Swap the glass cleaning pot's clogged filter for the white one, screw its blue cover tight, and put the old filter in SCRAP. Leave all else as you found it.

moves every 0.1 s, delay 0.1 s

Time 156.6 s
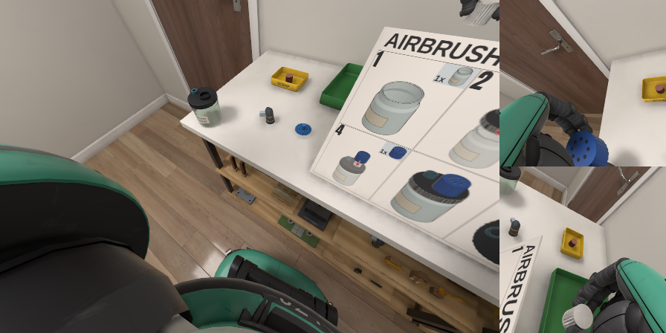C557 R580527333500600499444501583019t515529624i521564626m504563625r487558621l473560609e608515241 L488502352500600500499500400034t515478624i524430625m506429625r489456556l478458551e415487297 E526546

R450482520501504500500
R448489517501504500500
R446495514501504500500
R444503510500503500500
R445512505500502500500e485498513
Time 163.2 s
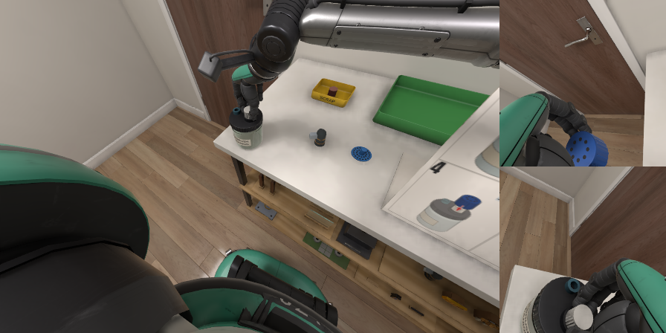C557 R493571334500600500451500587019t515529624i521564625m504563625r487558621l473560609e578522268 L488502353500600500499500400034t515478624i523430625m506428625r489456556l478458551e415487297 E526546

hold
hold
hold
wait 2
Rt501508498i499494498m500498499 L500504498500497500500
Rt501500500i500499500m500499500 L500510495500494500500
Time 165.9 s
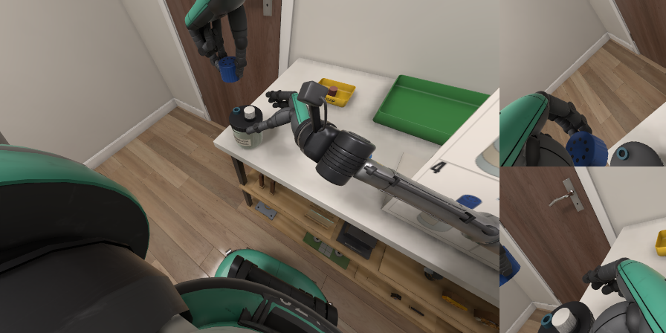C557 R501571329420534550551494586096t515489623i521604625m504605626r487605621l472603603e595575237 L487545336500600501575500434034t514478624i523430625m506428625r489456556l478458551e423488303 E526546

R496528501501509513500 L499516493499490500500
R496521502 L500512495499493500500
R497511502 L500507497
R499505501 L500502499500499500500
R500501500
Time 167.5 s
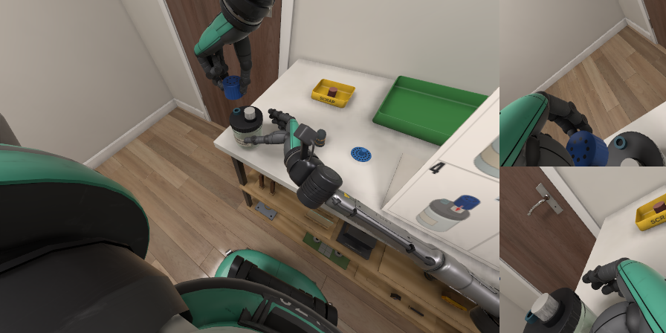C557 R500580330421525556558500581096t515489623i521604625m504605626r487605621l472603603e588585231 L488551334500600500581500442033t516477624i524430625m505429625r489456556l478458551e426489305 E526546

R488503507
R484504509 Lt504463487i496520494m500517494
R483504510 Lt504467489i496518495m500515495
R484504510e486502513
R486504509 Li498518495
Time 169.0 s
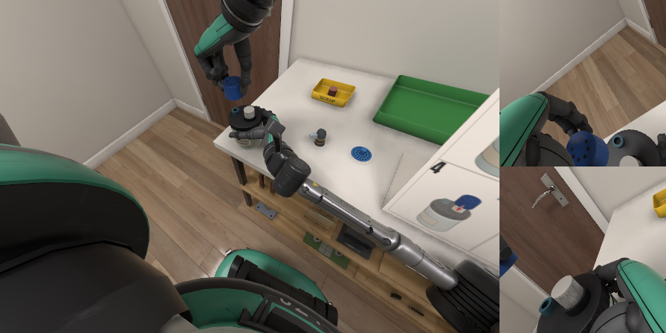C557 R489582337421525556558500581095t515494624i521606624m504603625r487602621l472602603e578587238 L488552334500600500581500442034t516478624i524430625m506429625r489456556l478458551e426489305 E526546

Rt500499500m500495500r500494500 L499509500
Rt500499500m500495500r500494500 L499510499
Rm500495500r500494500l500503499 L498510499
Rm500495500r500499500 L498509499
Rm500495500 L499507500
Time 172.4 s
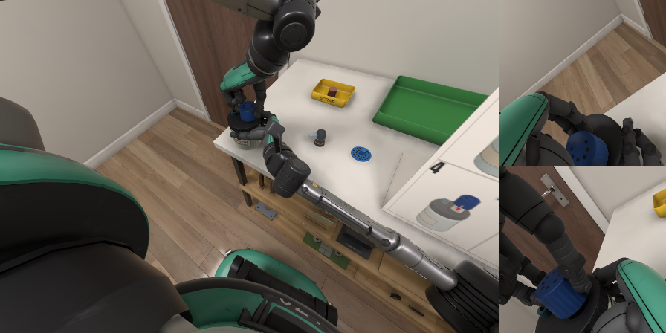C557 R489583337421525556558500581084t515497624i521600626m504592625r487592621l472594607e578587238 L494569335500600500581500442034t514478624i524430625m506428625r489456556l478458551e435493310 E526546

Lt505463486i497520493m500518493
Lt505467489i497518495m500515495
L501501499500509500500
L501501499500526500500
L500501499500542500500t505465487i497519494m500517494
L500501499500552500500t505461485i497522493m500519493
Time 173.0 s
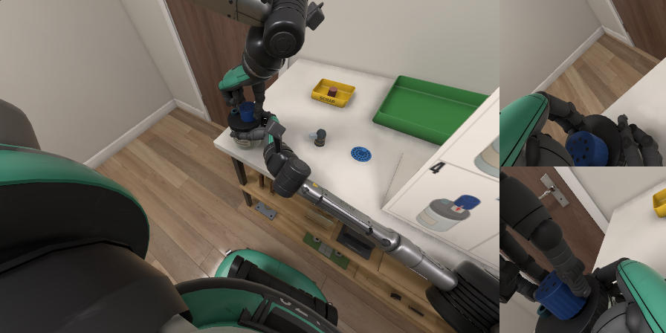C557 R489583337421524556558500581084t515497624i521600626m504592625r487592621l472594607e578587238 L494569335500600500566500425034t515478624i523430625m506428625r489456556l478458551e432493310 E526546

L500502498499557500500t505457482i498524492m499520492e444521486
L500502498499559500500t505455480i498525491m499521491
L500502498500558499500
L500502497500557499500
L500502497500555499500
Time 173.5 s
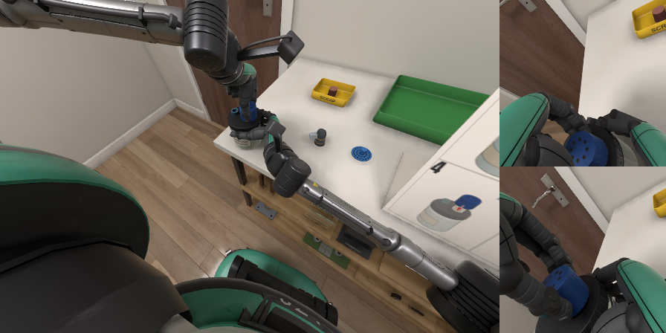C557 R489582337421525556558500582084t515497624i521600626m504592625r487592621l472594607e578587238 L494568335500600500464500407033t516477624i522430625m507429625r489456556l478458551e401507299 E526546

L500502498499553499500
L499502498499550499500
L499502499499548500500
Rt504551494i499477503m500487499 L499502499499547500500e500507503
L499502499499548500500
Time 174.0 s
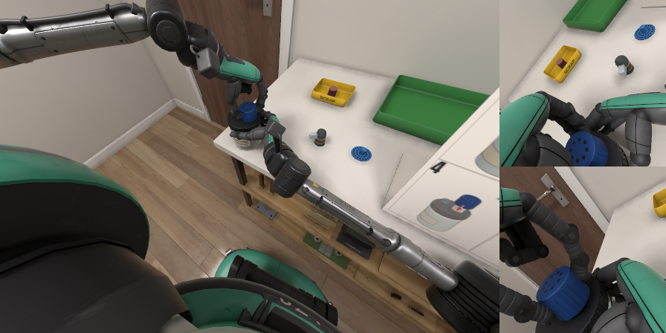C557 R489582337421525556558500581084t515497624i521600626m504592625r487592621l472594607e578587238 L494568334499600500408499460033t515478624i522430625m507429625r489456556l478458551e393517294 E526546

L498503500499550499500
L499503500499552500500
L499503500499555500500
L499502500498557500500
L499502501498559500500
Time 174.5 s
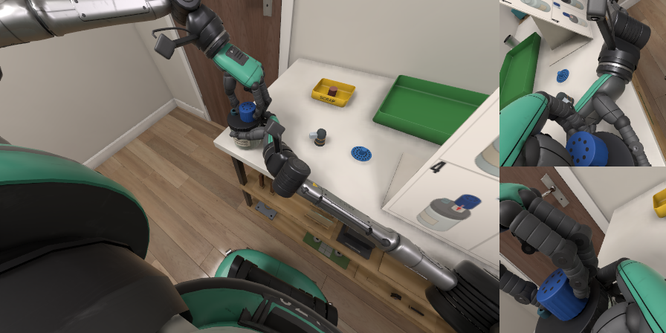C557 R489582337421525556558500581084t515497624i521600626m504592626r487592621l472594607e578587238 L493568335500600501412499548033t516478624i522430625m507429625r489456556l478458551e402513303 E526546

L499502501499559501500
L500502501499559501500
L500502501499558501500
L500502501499553501500e540502515
L500502500499542501500
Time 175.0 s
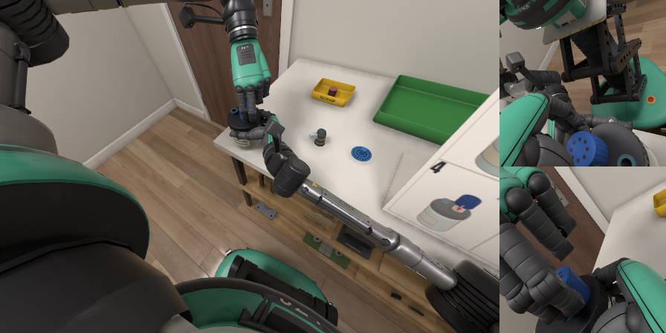C557 R489582337421525556558500581084t515497624i521600626m504592626r487592621l472594607e577587238 L493569335501600501503499600033t516478624i522430625m507429625r489456556l478458551e429510316 E526546

L500501500499524501500t503455480i499524492m499521492
hold
hold
Lt504459484i498522493m499519493
Lt502480495i499510497m500509497
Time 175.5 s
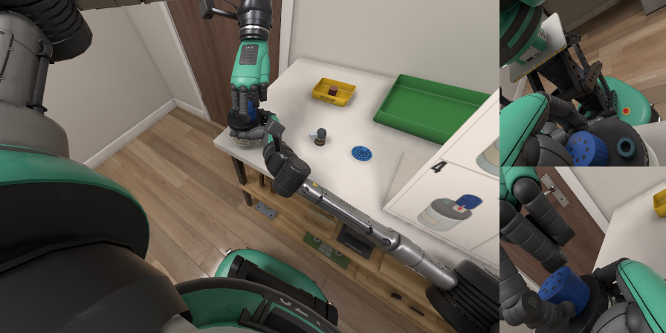C557 R489582337421525556558500581084t515497624i521600626m504592626r487592621l472594607e578587238 L493568335501600500524500597033t514478624i523430625m507428625r489456556l478458551e433510317 E526546

Lt501500500i499500500m500501500
L500501500500499501500t501501500i499499500m500499500
L500501500500492501500t500501500i499498500m500499500
L500500500500481500500t500501500i500498500m500498500
L500500499500464500500t501503500i500497500m500497500
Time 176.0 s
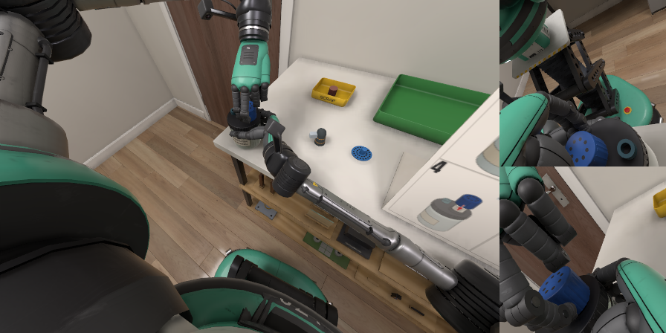C557 R489582337421524556558500582084t515497624i521600626m504592626r487592621l472594607e577587238 L493569335500600500517500599039t515480625i523427625m507426625r489456556l478458551e432510317 E526546

L500500499500449500500t501509499i500491500m500491500r500502504l500502504
L500500499500441500500t500506500m500494500r501503506l500501503
L500499499501439499500t500503500i501496500m500498500r501503505l501502506
L500499499501439499500t500499500i501501500r500501505l501501504
L500499499500439499500r500500504l500500503
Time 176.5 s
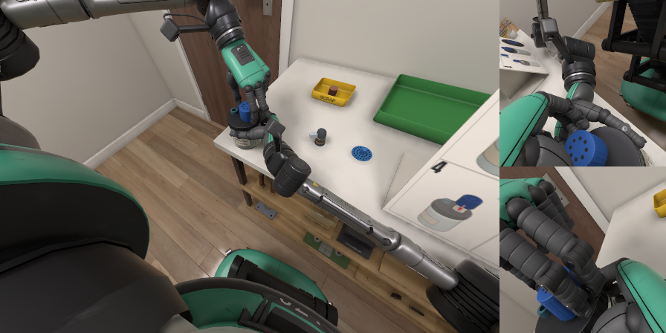C558 R489582337421525556558500582084t515497624i521600626m504592626r487592621l472594607e578587238 L493569335499600501432499573053t515487624i523419625m507420625r490460562l479461556e414511310 E526546

L501499499500442499500l500500502
Ri500478503m500487499 L501499499500445499500r500500502
L501499499501448499500
L501499499501451499500l501500501
L501499499501453500500e489507490
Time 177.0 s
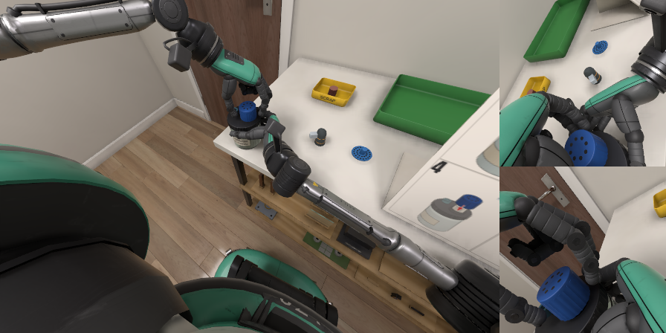C557 R489582337421525556558500582084t515497624i521600626m504592626r487592621l472594607e578587238 L493569335500600500401500484051t515486624i524421625m507420625r490460566l478461559e395515297 E526546

L501499499501453500500
L501499499501453500500
L501499500501452500500
L500499501501450501500
L500500501501447501500
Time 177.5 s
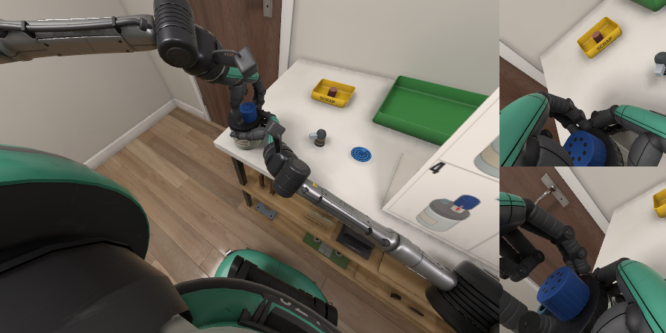C557 R489583337421525556558500581084t515497624i521600626m504592626r487592621l472594607e578587238 L494569335501600499454500411051t515486624i524421625m507420625r490460566l479461559e398510297 E526546

L500499501501443501500
L500499501501440501500
L500499501500439502500e566470521
L500500500500440502500
L500500499500446502500
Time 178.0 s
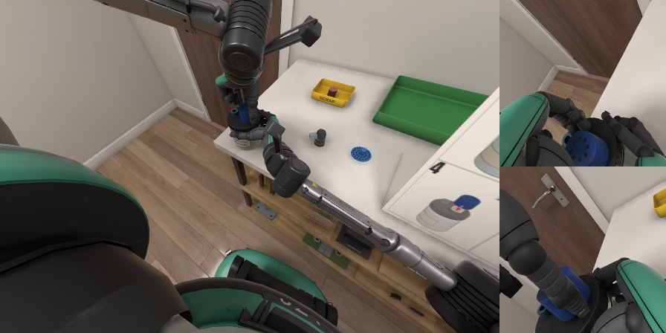C557 R489582337421524556558500581084t515497624i521600626m504592626r487592621l472594607e577587238 L494569335501600500543499410051t515486624i524421625m507420625r490460566l479461559e420494306 E526546

L500499499501456502500
L500499499500475501500
hold
hold
hold
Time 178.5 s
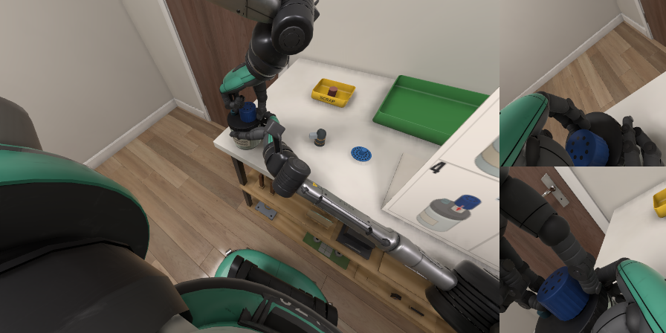C557 R489582337421525556558500581084t515497624i521600626m504592626r487592621l472594607e578587238 L494569335500600500582500442051t515486624i524421625m507420625r490460566l479461559e436491309 E526546

Lt500496500i500504500m500504500
Lt500495500i500505500m500505500
Lt500495500i500505500m500505500
Lt500496500i500505500m500505500
Lt500496500i500505500m500505500
Li499500500m500501500
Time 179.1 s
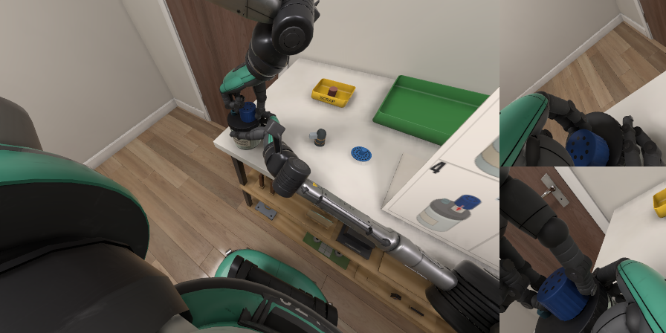C557 R489582337421525556558500581084t515497624i521600626m504592626r487592621l472594607e578587238 L494569335500600500581500442040t515481624i524426625m507426626r490460566l479461559e436491309 E526546

Lt500499500i500502500m500502499
Lt501481496i499510498m499510497r500500498l500500499
Lt503465488i498519495m499519493r500500497l500500497
Lt505457481i497524492m499523490r500500497
Rt503551494i499479503 L500499500500505500500m499522491r500500497l501500497
L500499500500520500500t504458481i497525492m499523490r500500497
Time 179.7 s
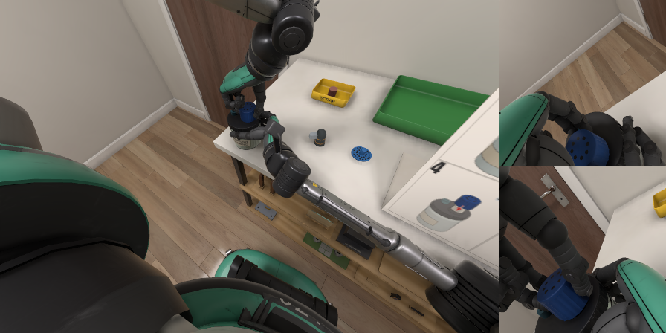C557 R489582337421525556558500582084t515497624i521600626m504592626r487592621l472594607e578587238 L494569335500600500581500442033t516477624i524429625m506429625r490460563l479461557e436491309 E526546

L500500499500537500500r500500497l501499498e470504494
L499500499500549500500t504458481m500523491r500500497l500500498
L499500499499556500500
L499500499499558500500r500499497l500500498
L499500498500558499500
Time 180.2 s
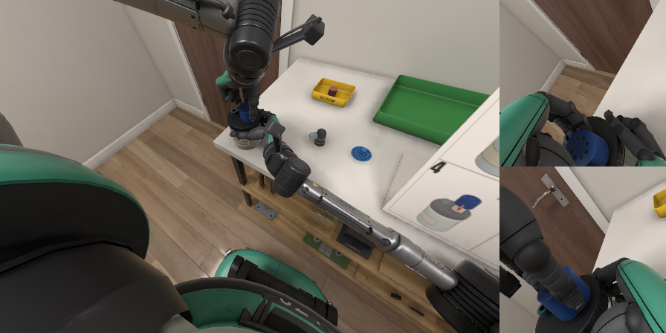C557 R489582337421525556558500582084t515497624i521600626m504592626r487592621l472594607e578587238 L494569335499600499519499402033t515477624i524429625m505429625r490460559l479461553e414497304 E526546

L499500498500557499500e443547478
L499500499500556499500r499499499l500499499
L499501499499553499500
L500501500499550499500
L500501500499548499500t504458481r500498499l500499499
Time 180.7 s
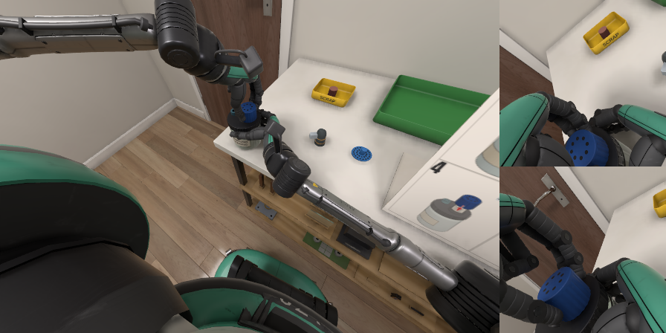C557 R489582337421525556558499581084t515497624i521600626m504592626r487592621l472594607e578587238 L493569334499600500430500429033t515476624i524429625m505429625r490458557l479459552e393516294 E526546

L499501500499547499500
L499501500499548500500
L499501501500549500500
L500501501500551500500e522491521
L499501501499554500500
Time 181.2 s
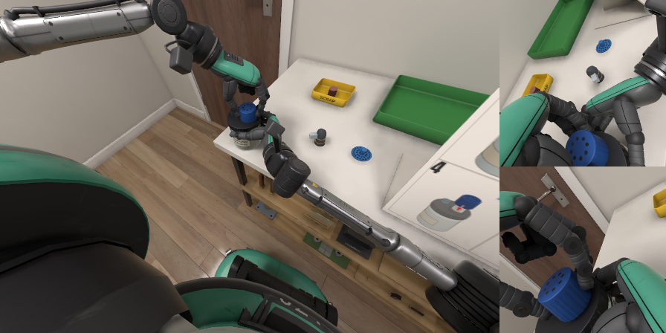C557 R489582337421525556558499581084t515497624i521600626m504592626r487592621l472594607e577587238 L493569335500600500400500506033t514477624i524429625m505429625r490457556l478458551e398514299 E526546

L499501501499557500500
L500501501499558500500
L501501501500559501500
L501501501500559501500
L500501500500559501500
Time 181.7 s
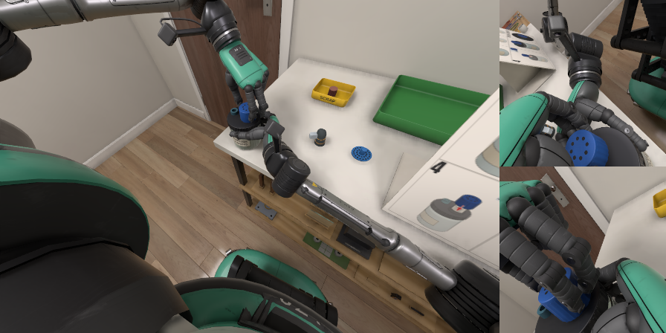C557 R489582337421525556558500581084t515497624i521600626m504592626r487592621l472594607e578587238 L493569335501600500451500587033t515477624i524429625m505429625r490457556l478458551e420510313 E526546

L500500500500554501500
L500500500500546501500
L500500500500529501500
L500500500501513502500
hold
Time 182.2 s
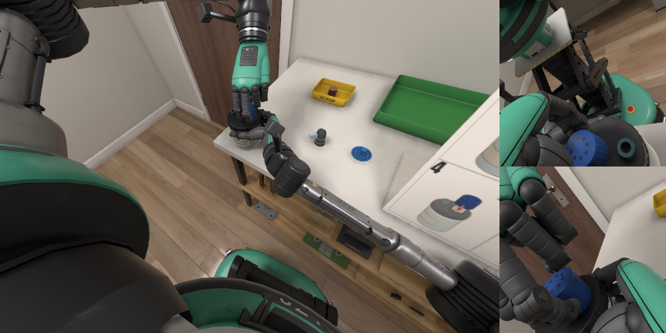C557 R489582337421525556558500581084t515497624i521600626m504592626r487592621l472594607e577587238 L493569335501600499522501598033t515477624i524429625m505429625r490457556l478458551e433509317 E526546

hold
L500499500500500500500t503465487i497520494m501518493
Lt501486497i499508499m501507498
Lt500501500i500499500m499500500
L500499500500498500500m499499500
L500500500500491500500t500501500i500498500m499499500
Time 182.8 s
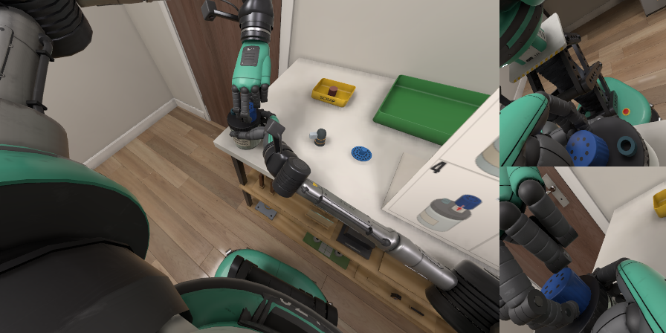C557 R489582337421525556558500581084t515497624i521600626m504592626r487592621l472594607e578587238 L494569335500600500524500597037t514479624i524428626m505428626r490457556l478458551e434508317 E526546

L500500500501481500500t500501500i500498500m500498500
L499500500501465500500t500505500i500495500m500495500r500501501l500500501
Rt502551494i500480503 L499500500500450500500t501509500i500492500m501491500r500502504l500501504
L499500499500441500500t501506500i500494500m501494500r500501503l501503504
L500499499500439500500t501502500i500498500m501499500r500501506l500501504
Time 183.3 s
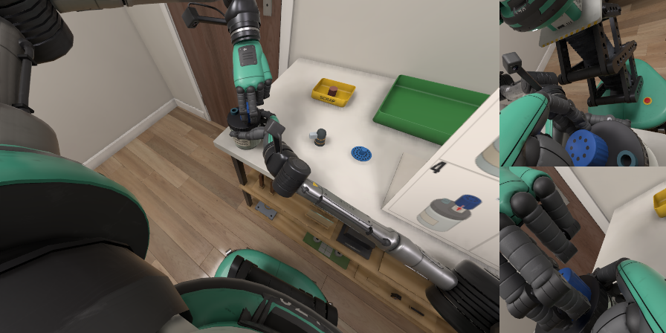C557 R489582337421525556558500582084t515497624i521600626m504592626r487592621l472594607e578587238 L493569335500600500468500595051t515486624i524420626m505420626r490458558l478459553e420509313 E526546

L500499499501439499500t500499500i500501500l500500503
L500499499501439499500l500500503
L500500498500442499500t503499500r500500502e457513470
L500500497500445499500t509500501r500500502l501500502
L499500496500448499500t514500502
